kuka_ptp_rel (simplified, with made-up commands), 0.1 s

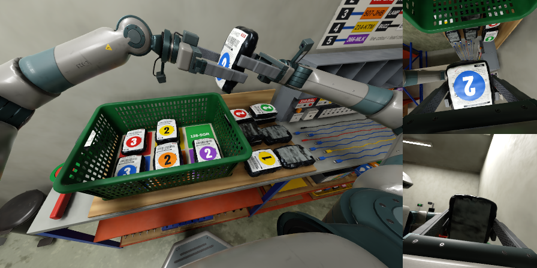R joints 75 80 -70 116 20 48 -100, 502 -246 480, 12 94 32, 99 -12 0, 119. L joints 96 15 -75 102 -68 35 -13, 502 -247 442, -11 -94 -33, 99 -12 0, 128. Torso joints 628. Base. Head -18 46. Camera 132 -28 594, 66 -22 -72, -31 -95 0

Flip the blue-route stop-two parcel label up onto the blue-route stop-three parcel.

R: GRIP(109.4)
L: GRIP(88.0)
